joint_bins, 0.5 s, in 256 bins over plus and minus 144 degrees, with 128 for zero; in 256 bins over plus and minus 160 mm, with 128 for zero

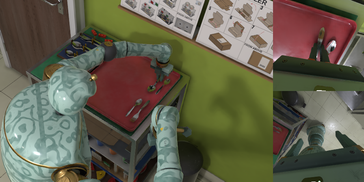R joints 132 38 -99 116 -96 110 -140, 387 -142 1151, 0 0 -100, 0 -100 0, 110. L joints 84 41 -84 47 109 -94 76, 611 438 889, 5 6 -100, 66 -75 -1, 11. Torso joints 322. Base. Camera 74 -727 2225, 22 62 -75, 96 -26 7

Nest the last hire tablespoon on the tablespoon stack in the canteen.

128 128 128 128 128 128 128 255 131 134 128 141 131 122 134 16 128 128 128 128
